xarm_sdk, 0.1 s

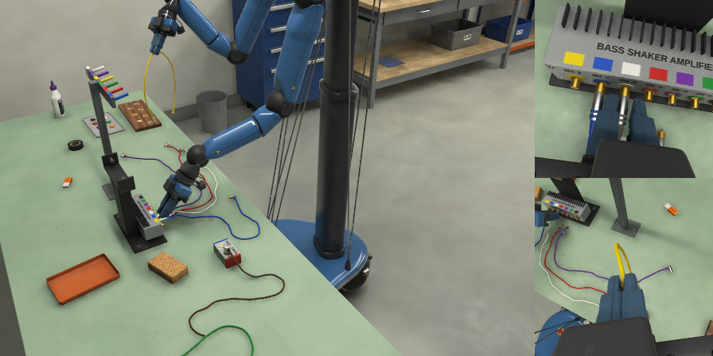R 544 -190 426, 45 53 -72, 76 -65 0, 4. L 603 319 50, 62 17 -77, 28 -96 0, 15. Base. Camera 589 1714 1056, -20 -81 -54, -97 25 -2
right.set_servo_cartesian([543.7, -190.2, 425.6, 180.0, -44.1, 49.7])
right.set_gripper_position(34)
left.set_servo_cartesian([603.5, 319.4, 50.1, 179.7, -39.8, 16.2])
left.set_gripper_position(135)
base.move(0.0, 0.0, 0.0)

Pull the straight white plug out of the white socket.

right.set_servo_cartesian([543.6, -190.2, 425.8, 180.0, -44.1, 49.7])
right.set_gripper_position(0)
left.set_servo_cartesian([603.6, 319.3, 49.7, 179.7, -39.8, 16.2])
left.set_gripper_position(0)
base.move(-0.2, -0.1, 0.0)
